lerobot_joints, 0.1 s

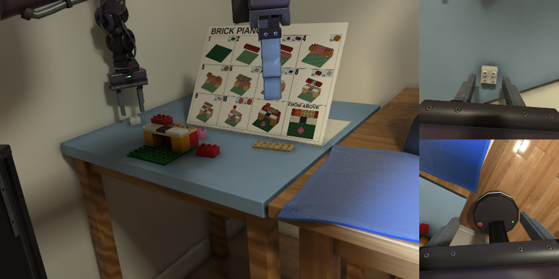R joints 4 -3 -42 99 2 -104 40, 373 44 1008, 0 0 -100, 0 -100 0, 110. L joints 0 68 -122 46 32 15 -127, -35 654 805, 0 0 -100, -87 -50 0, 47. Torso joints 944. Base. Camera 360 -494 1129, -13 93 -35, 99 11 -9
{"right_j1.pos": 4.4, "right_j2.pos": -3.5, "right_j3.pos": -41.8, "right_j4.pos": 98.8, "right_j5.pos": 1.6, "right_j6.pos": -104.4, "right_j7.pos": 40.3, "right_grip.pos": 100, "left_j1.pos": -0.3, "left_j2.pos": 68.1, "left_j3.pos": -122.4, "left_j4.pos": 46.3, "left_j5.pos": 31.6, "left_j6.pos": 15.4, "left_j7.pos": -127.2, "left_grip.pos": 43, "t1.pos": 943.8, "forward.pos": 0.0, "left.pos": 0.0, "turn_left.pos": 0.0}

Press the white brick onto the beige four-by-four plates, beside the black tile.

{"right_j1.pos": 4.4, "right_j2.pos": -3.5, "right_j3.pos": -41.8, "right_j4.pos": 98.8, "right_j5.pos": 1.6, "right_j6.pos": -104.4, "right_j7.pos": 40.4, "right_grip.pos": 100, "left_j1.pos": -1.1, "left_j2.pos": 67.0, "left_j3.pos": -121.9, "left_j4.pos": 44.6, "left_j5.pos": 31.7, "left_j6.pos": 15.6, "left_j7.pos": -126.5, "left_grip.pos": 43, "t1.pos": 943.7, "forward.pos": 0.0, "left.pos": 0.0, "turn_left.pos": 0.0}
